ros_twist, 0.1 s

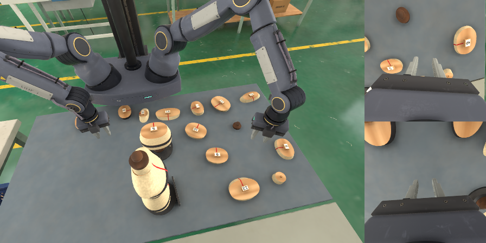R 315 -157 57, 0 0 -100, -16 99 0, 36. L 479 491 102, 0 -1 -100, 47 88 -1, 37. Base. Camera 761 137 691, -58 9 -81, 17 99 -2

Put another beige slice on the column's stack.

right_twist: {linear: {x: 0.000, y: 0.000, z: 0.000}, angular: {x: 0.00, y: 0.00, z: 0.00}}
right_gripper: {position: 0.036}
left_twist: {linear: {x: 0.045, y: 0.236, z: -0.073}, angular: {x: 0.06, y: 0.03, z: 0.70}}
left_gripper: {position: 0.037}
cmd_vel: {linear: {x: 0.000, y: 0.000}, angular: {z: 0.00}}
